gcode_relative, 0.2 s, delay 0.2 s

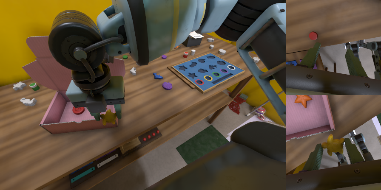R 422 -16 120, 0 0 -100, -30 -95 0, 50. L 398 302 147, 1 0 -100, -32 -95 0, 57. Base. Head -24 48. Camera 216 -33 405, 61 -27 -74, -41 -91 0

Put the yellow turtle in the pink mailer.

T1 G91 G1 X29.6 Y26.7 Z-3.8 A0.0 B0.0 C0.0 S43.8
